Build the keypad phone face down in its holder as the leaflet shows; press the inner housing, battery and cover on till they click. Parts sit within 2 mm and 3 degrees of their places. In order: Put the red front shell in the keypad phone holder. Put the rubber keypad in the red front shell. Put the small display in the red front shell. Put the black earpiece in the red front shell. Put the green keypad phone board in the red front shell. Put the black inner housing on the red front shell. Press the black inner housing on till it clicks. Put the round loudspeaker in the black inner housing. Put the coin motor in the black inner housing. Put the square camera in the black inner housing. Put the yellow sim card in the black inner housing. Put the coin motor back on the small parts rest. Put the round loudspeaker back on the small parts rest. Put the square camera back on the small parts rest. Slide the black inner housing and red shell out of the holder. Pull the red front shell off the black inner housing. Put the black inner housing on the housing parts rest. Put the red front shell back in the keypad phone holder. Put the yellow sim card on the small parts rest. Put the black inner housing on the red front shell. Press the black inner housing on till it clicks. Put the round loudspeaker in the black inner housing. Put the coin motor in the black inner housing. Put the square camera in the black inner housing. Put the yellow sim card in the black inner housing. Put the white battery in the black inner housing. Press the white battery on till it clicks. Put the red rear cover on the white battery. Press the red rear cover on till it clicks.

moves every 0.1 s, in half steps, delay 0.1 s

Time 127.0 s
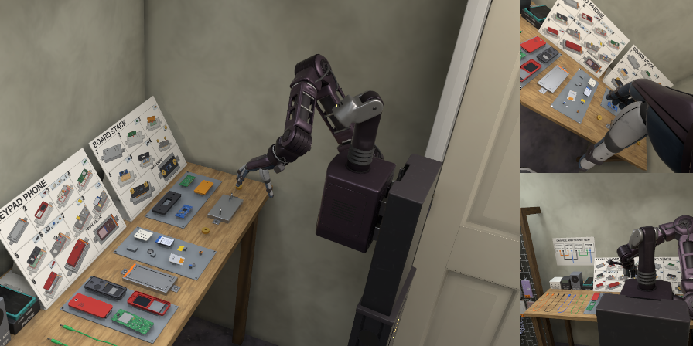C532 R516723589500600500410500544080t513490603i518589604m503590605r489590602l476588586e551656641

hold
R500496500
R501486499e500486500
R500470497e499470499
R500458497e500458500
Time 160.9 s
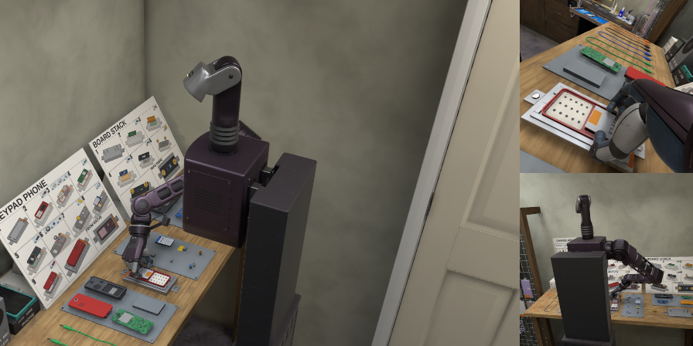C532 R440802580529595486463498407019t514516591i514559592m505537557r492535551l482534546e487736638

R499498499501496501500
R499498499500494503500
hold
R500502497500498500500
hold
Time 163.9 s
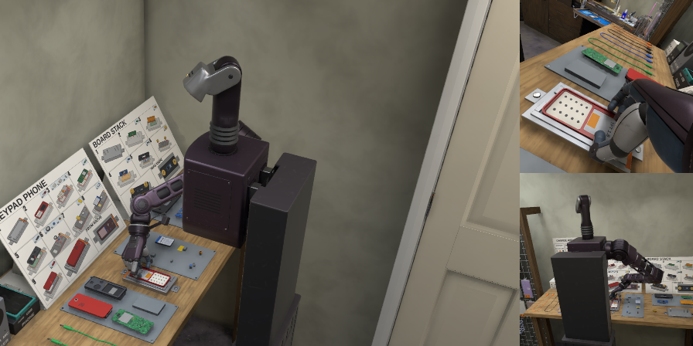C532 R440800581528595487465497406017t514519591i514559592m505537562r492534555l482533550e487736638

R528480517501528501500e546472533
R539488523501534501500t500503500i500498500
R544494524501536501500t500498498i501493497r500500499
R542498526504536501500t500497500i500499500r499500500
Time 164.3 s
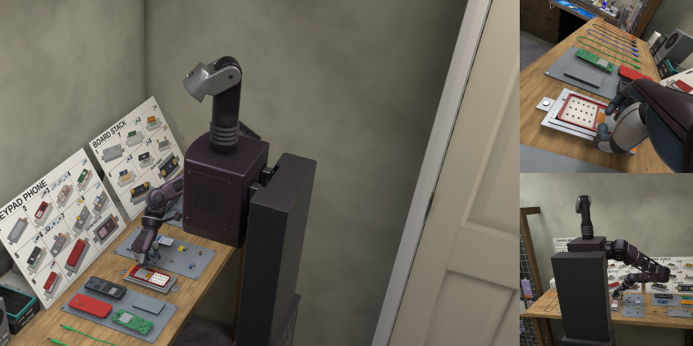C532 R446796585524596483447498416006t514526591i515553592m505537562r492534556l482533550e496731644

R542500526504536501500t501503498i501496498
R541500524503536500500t502513495i502490495m500500498r500500498l500500498
R541500524503536500500t500502499i500499500m500500501r501500500l500499500
R544500524503536500500t500497502i499506503r500500501l500500501
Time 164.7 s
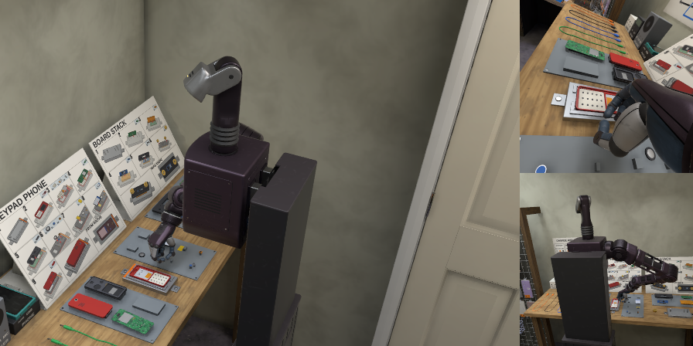C532 R455796591518596480426500433000t515532588i517544588m505537561r492534554l482533549e510724649

R544500524504536501500t499495503
R542500523503536500500
R541500524503536500500
R541502524503536500500
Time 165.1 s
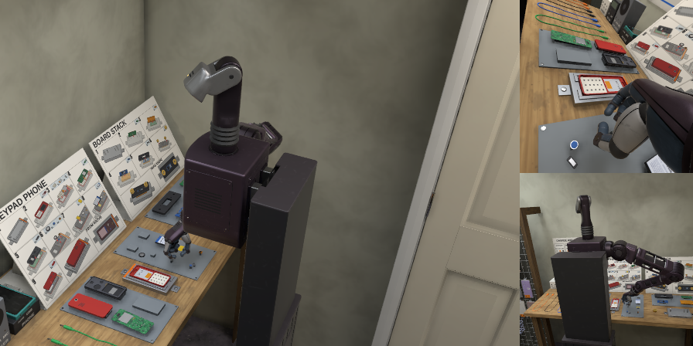C532 R465796596512597478410501456005t515527590i515552592m505537563r491534556l482533550e522717650

R541504524503536500500
R538510522503534500500
R531516517504532499500
R520518511504524499500
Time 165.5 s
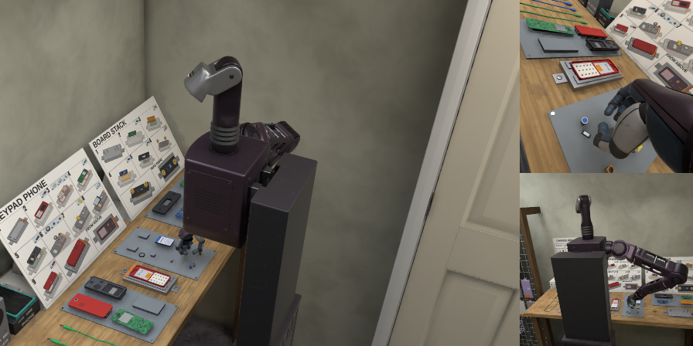C532 R473798602505597477402501482005t515527590i515552592m505537563r491534556l482533550e538714644

R508510506
hold
R499502499
hold
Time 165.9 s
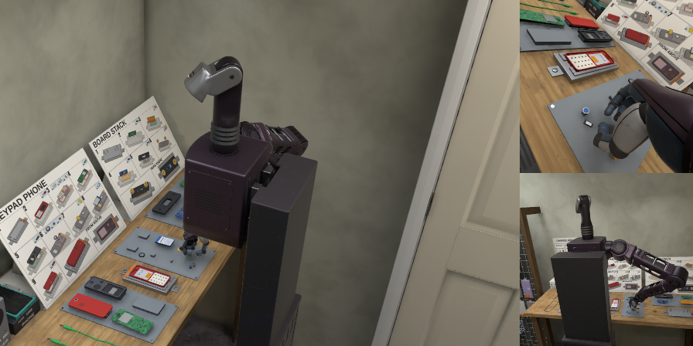C532 R475799603504597478401501487005t515527590i515552592m505537563r491534556l482533550e541715642

R499506493
R499514484
R500522483
R500526486
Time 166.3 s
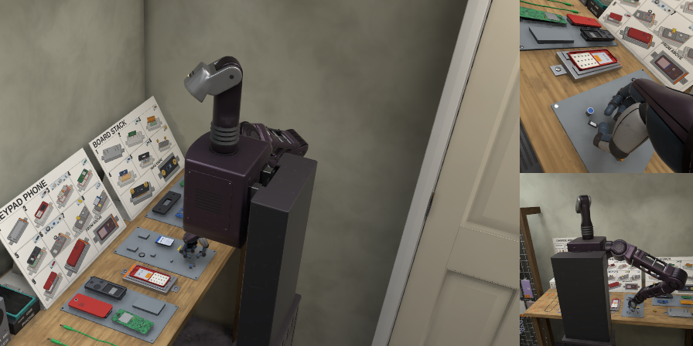C532 R475802601504597478401502487005t515527590i515552592m505537563r491534556l482533550e541717641

R500524492
R499518496
R499512499
hold
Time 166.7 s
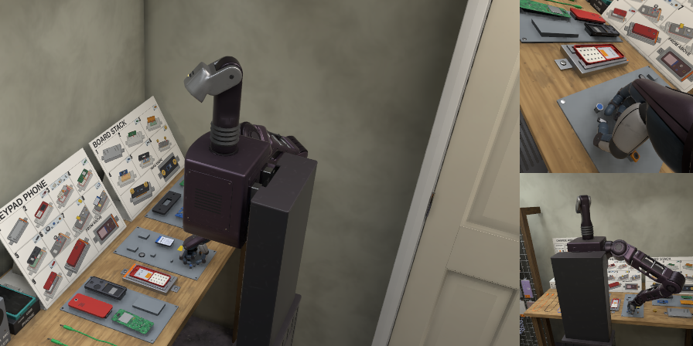C532 R475806600504597478401502487005t515527590i515552592m505537563r491534556l482533550e541722638

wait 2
Rt500506500i500495500
hold
Rt500505500i500495500
Rt500503500i501495500
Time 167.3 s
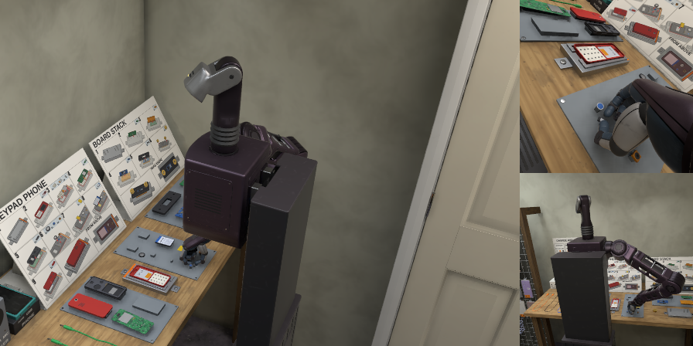C532 R475806600504597478401502487000t515531591i515549592m505537563r491534556l482533550e541722638

Rt500502500i501495499
Rt500500499i500498499m500500499r500500499l501500499
R499502499i500498498m500500498r500500498l501500498
Rm500500497
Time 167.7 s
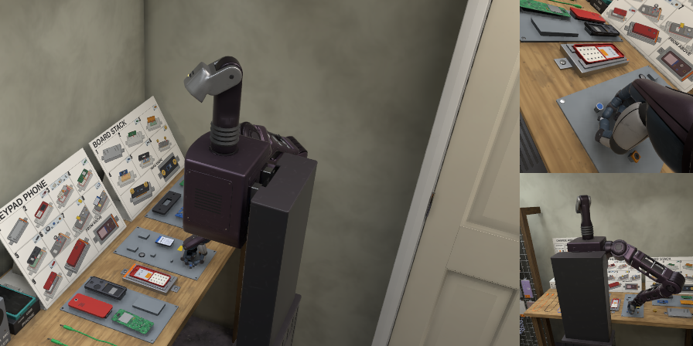C532 R475806600504597478401502487000t515532591i516547593m505537562r491534556l482533550e541722638

Rm500500497r500500498l500500498
Ri500499499
R499502499
Rm500500499r500501499l500500499
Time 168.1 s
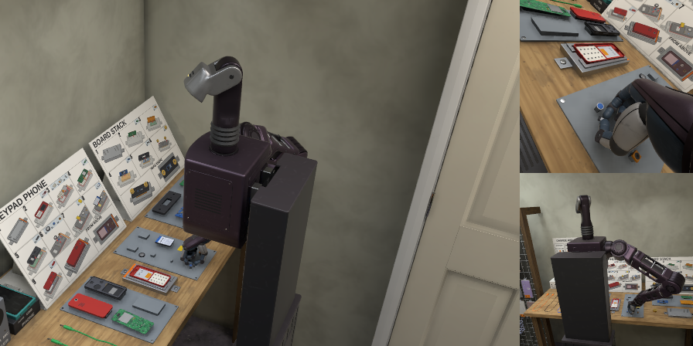C532 R475807600504597478401502487000t515531590i516546592m505537559r491533553l482533548e541722638

hold
hold
R499502499
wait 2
R499492499
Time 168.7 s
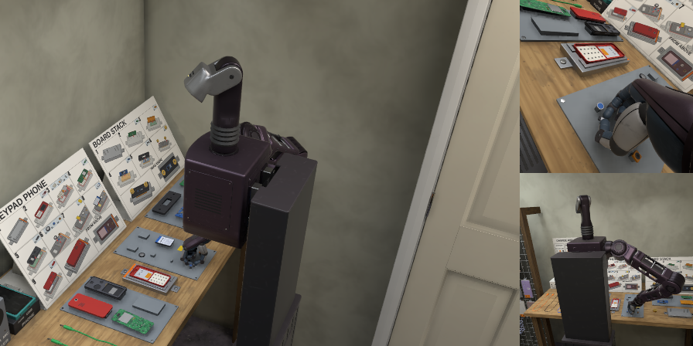C532 R475807600504597478401501487000t515531590i516546591m505537558r492534552l482533547e541722638

R497482497500502500500
R487472496500508500500t500502499r500500499
R476468490499514499500
R453472481499518499500
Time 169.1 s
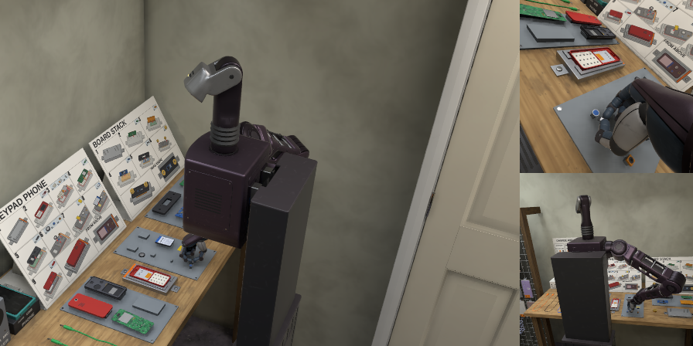C532 R473802599504597478400502491000t514532590i516546591m505537558r492534552l482533547e542721638

R437482475500522500500
R428490473499524501500
R428496473499524501500
R430498471499524499500
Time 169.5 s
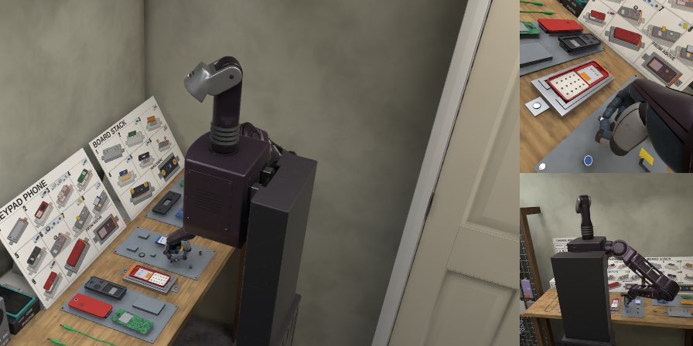C532 R458799594499597476400502509000t514532590i516546591m505537558r492534551l482533547e540735628

R428500473499524499500
R428500473499524501500
R430500471499524501500
R431500473500524500500
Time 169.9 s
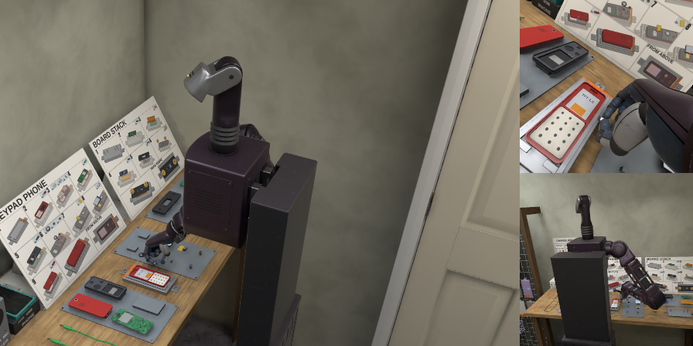C532 R443799588495597475404502527000t514532590i516546591m505537558r492534551l482533547e531749615

R437500475500522500500
R455504483499516501500
R473508490499508501500
R489506494500504500500
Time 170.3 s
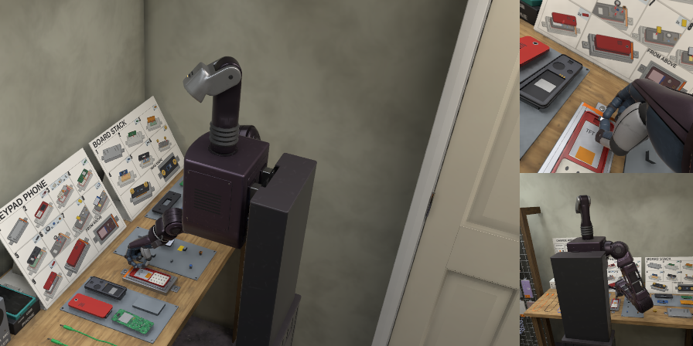C532 R433800584492596475408502539000t514532590i516546591m505537558r492534551l482533547e523756605

hold
hold
R501506499500498500500
R500510500
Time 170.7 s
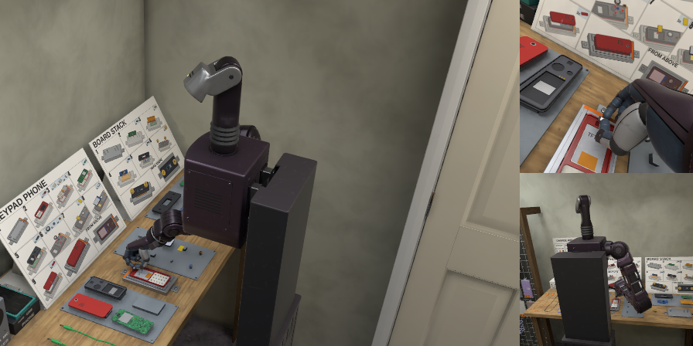C532 R433800584492597475408502539000t514532590i516546591m505537558r492534551l482533547e523756604

R500508500500498500500
R501506499
R501504499500498500500
hold
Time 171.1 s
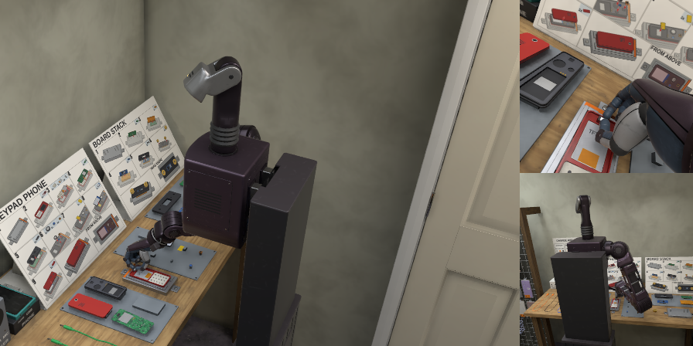C532 R433802584492596475407502538000t514532590i516546591m505537558r492534551l482533547e523756605

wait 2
R499498499
R499496499
R499498499
R499502499
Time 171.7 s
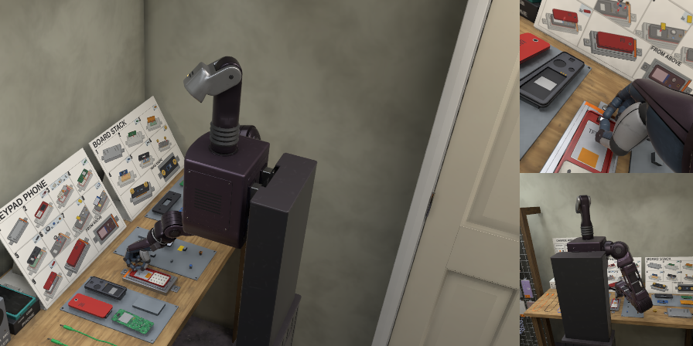C532 R433802584492596475407502538000t514532590i516546591m505537558r492534551l482533547e523756605

hold
hold
hold
Rt501501500
Rt500500501i500499500
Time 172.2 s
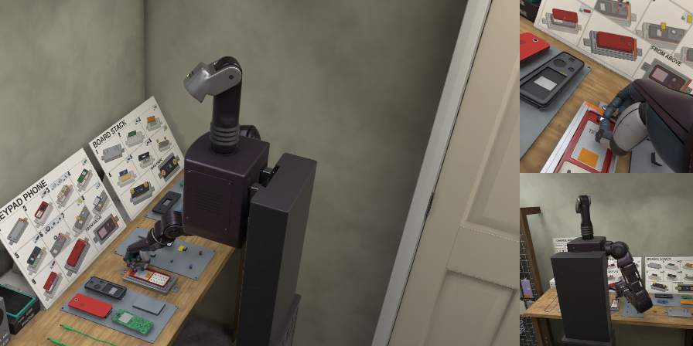C532 R433802584492596475407502538000t514532590i516546591m505537558r492534551l482533547e523756605

Rt500498500i500502500
Rt500495500i500505500
Ri499506500m500500501r500500501
Rm500500502r500500502l500500501
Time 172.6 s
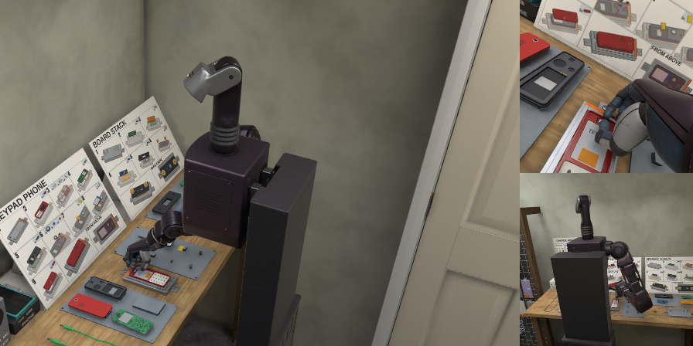C532 R433802584492596475407502538002t515529590i516549591m505537558r492534551l482533547e523756605

Rm500500503
Rt500499500i500501500m500500502r500500502l500500501
Rm500500502r500500502l500500501
Rl501500501
Rl501500501
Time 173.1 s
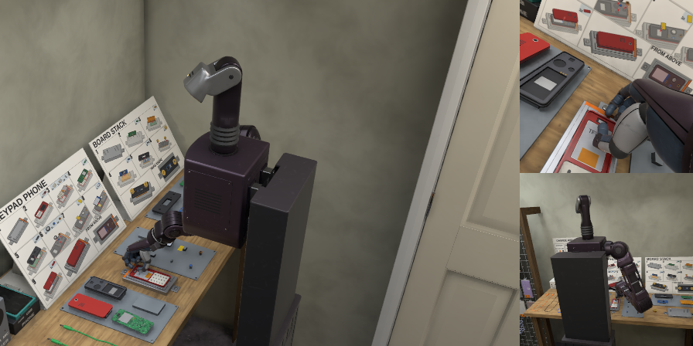C532 R433802584492596475407502538006t515526590i515553591m505537562r492534555l482533549e523756605

Rl500500501
Rl500500501
R499492499500498500500t499488501i498512500
R499478496500492500500t499484502i498518501
R500472486501482499500t498486502
R500478472504472499500t499492500
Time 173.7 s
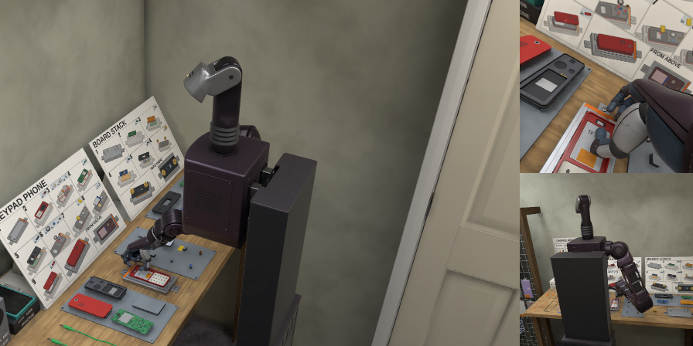C532 R433799583493596475406502534025t514514592i513566592m505537562r492534555l482533550e522755608

R502488462507466499500
R502494456507462499500
R502496456506462500500
R502500459506464500500
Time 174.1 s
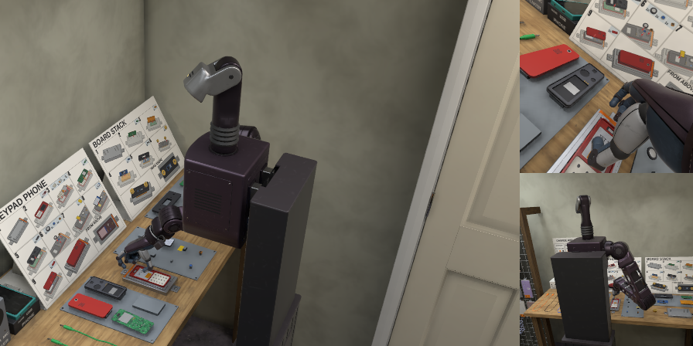C532 R434796576500598479400502508032t513509592i513571592m505537562r492534555l482533550e518755612

R503500458506464500500e470496521
R503500458506464500500
R503500458506462500500
R503500458506462503500
